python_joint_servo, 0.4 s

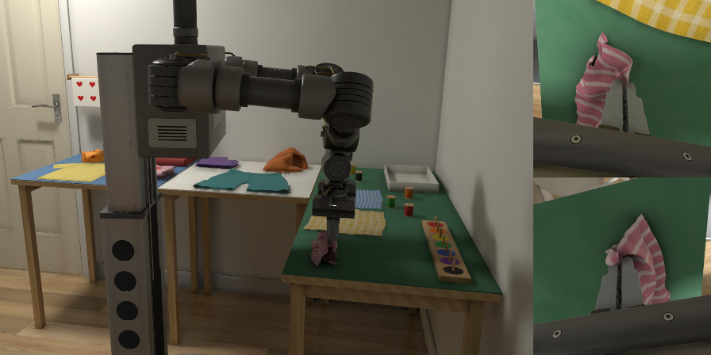R joints 88 8 -118 101 -63 -7 100, 448 -80 831, 0 0 -100, -99 14 0, 2. L joints 88 9 -118 97 -62 -5 79, 473 89 830, 0 0 -100, 99 -15 0, 2. Torso joints 769. Base. Camera 315 -1356 1332, -3 97 -25, 100 4 1
right.servo_j([1.537, 0.137, -2.062, 1.764, -1.092, -0.119, 1.745])
right.gripper.move(0.002)
left.servo_j([1.543, 0.155, -2.068, 1.687, -1.077, -0.080, 1.371])
left.gripper.move(0.002)
torso.move(0.769)
base.move(0.000, 0.000, 0.000)

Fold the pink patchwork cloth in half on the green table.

right.servo_j([1.501, 0.131, -2.082, 1.647, -1.060, -0.104, 1.647])
right.gripper.move(0.004)
left.servo_j([1.503, 0.128, -2.087, 1.555, -1.047, -0.058, 1.282])
left.gripper.move(0.000)
